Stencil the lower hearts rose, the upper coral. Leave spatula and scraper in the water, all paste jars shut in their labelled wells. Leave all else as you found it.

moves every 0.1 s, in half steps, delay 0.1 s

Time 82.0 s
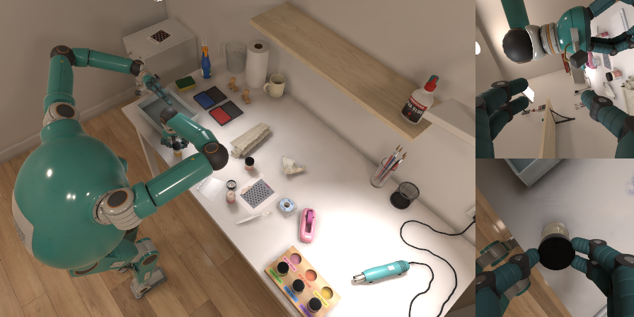C556 R438808473497599517599500517033t500475644i512526646m488525646e487733407 L430763503564500423527594522060t500539645i512462647m488462646e325737532

R499516509
R499508509
R499502509496500499500
R499502509485500497500
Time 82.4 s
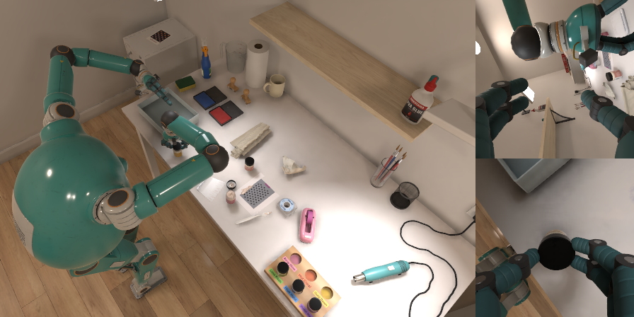C556 R438811475496598519599501516033t500475644i512526646m488525646e487736407 L430763503564500423527594522060t500539645i512462647m488462646e325737532

R497504508476500496500
R498504506475500495500
R499506504479500495500
R500508500
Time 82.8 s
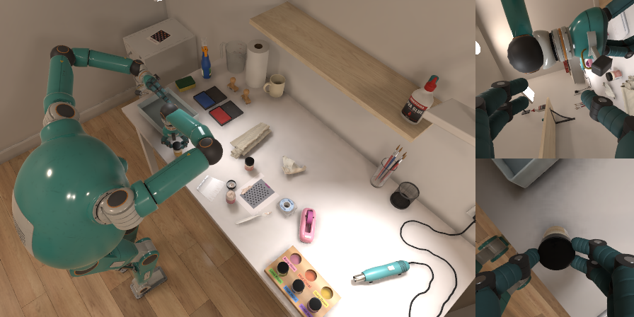C556 R438811477500600503599500516033t500475644i512526646m488525646e482736414 L430763503564500423527594522060t500539645i512462647m488462646e325737532

R501510498496500499500
R500508500
hold
hold
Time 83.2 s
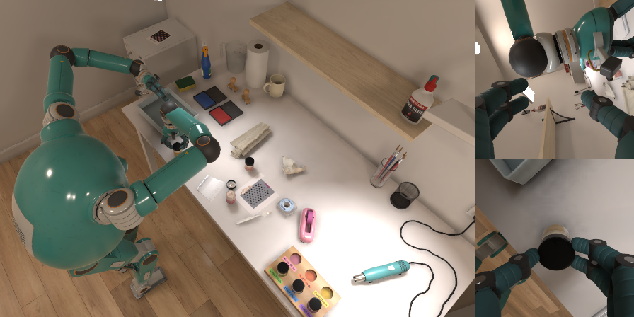C556 R438813477500600500599500516033t500475644i512526646m488525646e480737417 L430763503564500423527594522060t500539645i512462647m488462646e325737532

hold
hold
hold
hold
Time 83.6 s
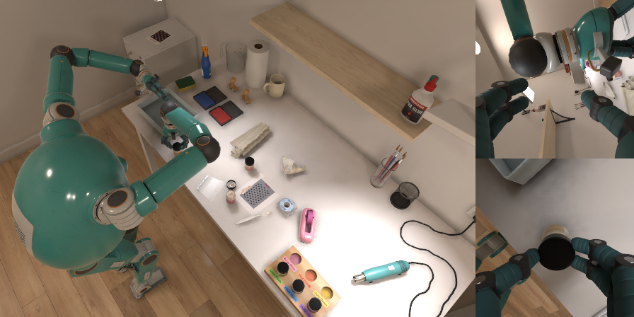C556 R438813477500600500599500516033t500475644i512526646m488525646e480737417 L430763503564500423527594522060t500539645i512462647m488462646e325737532

R501500498
R501478498
R502448501502500501500
R504412501507502505500
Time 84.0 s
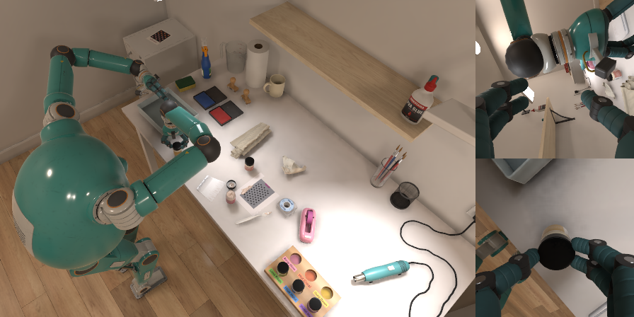C556 R438810476500600500599500516033t500475644i512526646m488525646e480736416 L430763503564500423527594522060t500539645i512462647m488462646e325737532

R509390494511506512500
R526392484529514532500e562468402
R544406475549522553500e590502341
R557426466560526568500
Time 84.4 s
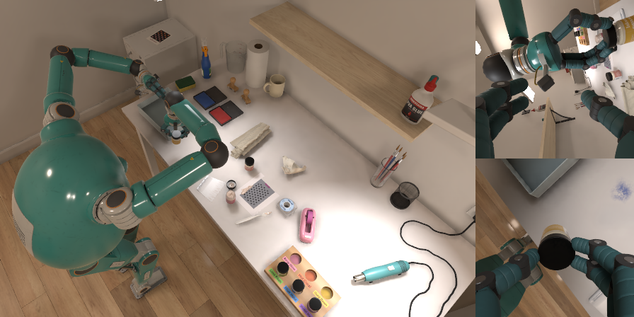C556 R441788475484597517598515510033t500475644i512526646m488525646e488727405 L430763503564500423527594522060t500539645i512462647m488462646e325737532

R558438465563526575500 L503498495
R551454467555522572500e529582331 L509502487
R546458476550518566500e506578364 L519500476
R542462478545516565500 L528500466
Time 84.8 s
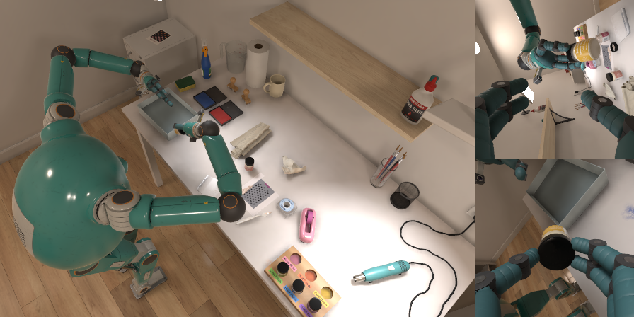C556 R452773469447561558580560510033t500475644i512526646m488525646e501740365 L432763501564500423527594522060t500539645i512462647m488462646e326738532

R541466479544512567500 L538500456
R540468481541510560500 L543500447
R529476486532508549500 L546500444
R520484492521506534500 L543500445
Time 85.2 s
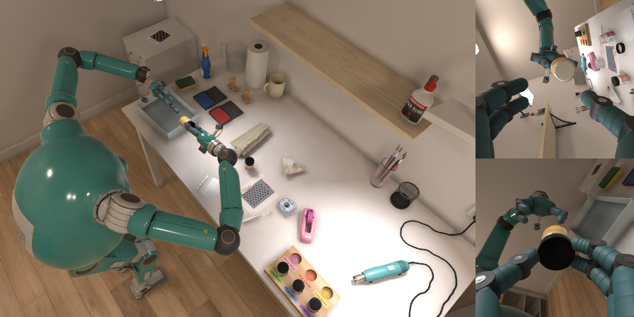C556 R460764465436513576548584526033t500475644i512526646m488525646e497762347 L440763491564500423527594522060t500539645i512462647m488462646e331740533

R509492497510502517500 L534500453
R503498499504500505500 L525500467
R497500501502500501500 L514500483
R497502501
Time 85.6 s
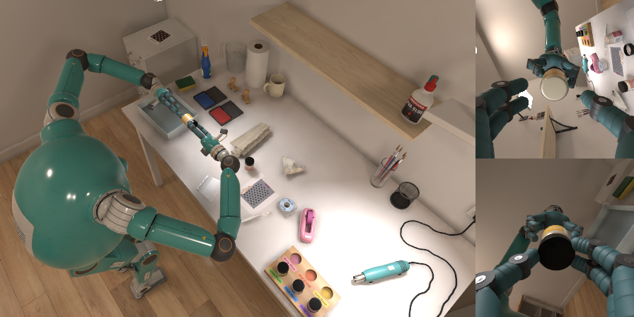C556 R462762464436500577539587532033t500475644i512526646m488525646e494772344 L447763483564500423527594522060t500539645i512462647m488462646e338743534

hold
hold
hold
hold
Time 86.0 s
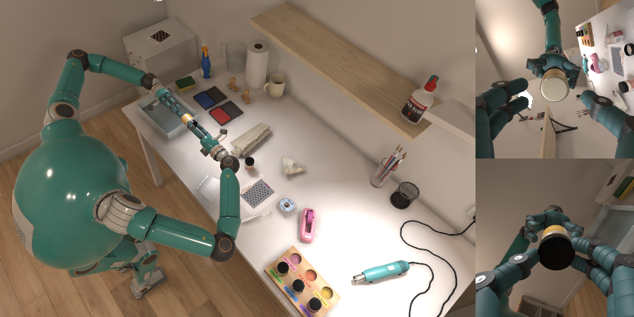C556 R462763464436500577539587532033t500475644i512526646m488525646e494772344 L447763482564500423527594522060t500539645i512462647m488462646e339744534

hold
hold
hold
L512500489
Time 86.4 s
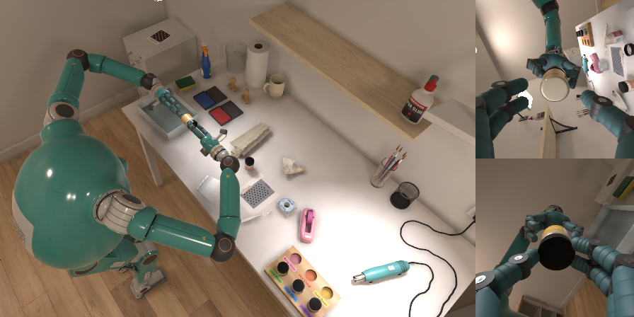C556 R462763464436500577539587532033t500475644i512526646m488525646e494772344 L447763482564500423527594522060t500539645i512462647m488462646e339744534

L526500476
L535500471
L536500469
L535500471
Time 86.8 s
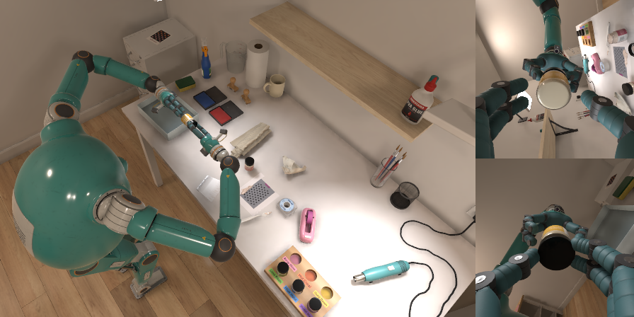C556 R462763464436500577539587532033t500475644i512526646m488525646e494772344 L453763477564500423527594522060t500539645i512462647m488462646e344745534

L529500476
L515500486
hold
hold
